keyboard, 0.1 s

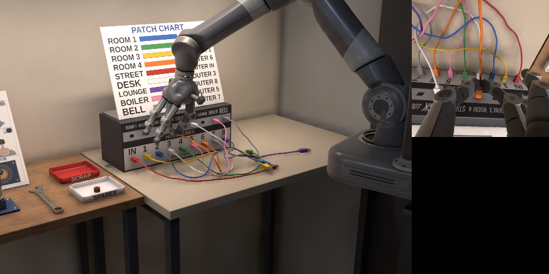R -96 476 1631, -16 98 14, -77 -3 -64, 0, tips 0 -13 177, 30 95 176, 0 9 179, -30 96 176. Base. Camera 604, 0 29 96, 100 0 0

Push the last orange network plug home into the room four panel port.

-
